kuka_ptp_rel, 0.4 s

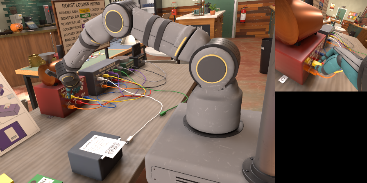R joints 1 58 -3 70 117 -38 -34, 671 -136 97, 52 -1 -85, -1 -100 1, 2, tips 13 28 104, 13 48 105, 6 37 53. Torso joints 583. Base. Camera 0 523 448, 43 -82 -37, -90 -43 -8

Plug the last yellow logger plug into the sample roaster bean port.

PTP_REL {A1 0.43, A2 1.72, A3 0.92, A4 -3.26, A5 0.83, A6 -1.20, A7 -1.79}
GRIP(0.0)
SET_middle({middle_x 0.0, middle_y 1.0, middle_z -1.2})
